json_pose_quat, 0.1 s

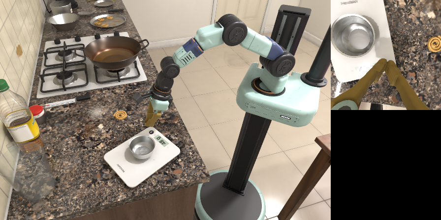R 344 -327 992, 21 -24 -95, -72 -70 1, 0. Camera 858 18 1593, -66 -36 -66, -48 88 0
{"arm": {"position": [0.344, -0.327, 0.992], "rotation": [0.070, 0.910, -0.382, 0.147], "gripper": 0.000}}

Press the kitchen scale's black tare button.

{"arm": {"position": [0.336, -0.333, 0.971], "rotation": [0.069, 0.894, -0.419, 0.143]}}
